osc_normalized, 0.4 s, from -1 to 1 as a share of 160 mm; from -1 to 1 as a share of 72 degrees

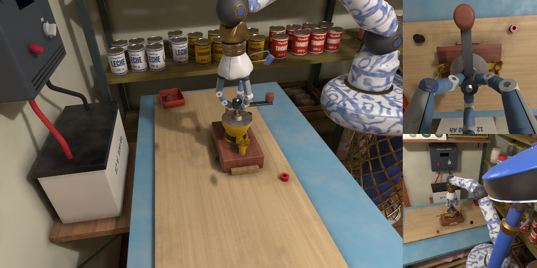R 593 165 190, -8 0 -100, 54 84 -5, 22, tips 0 -19 146, 16 9 146, -18 8 146. Base. Camera 771 828 593, -9 -80 -60, -99 14 -5

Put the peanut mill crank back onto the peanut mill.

[-0.005, 0.002, -0.065, 0.000, 0.000, 0.000, 0.90, 0.000, 0.000, 0.000, 0.000, 0.000, 0.000, 0.000, 0.000, 0.000, 0.000, 0.000, 0.000]
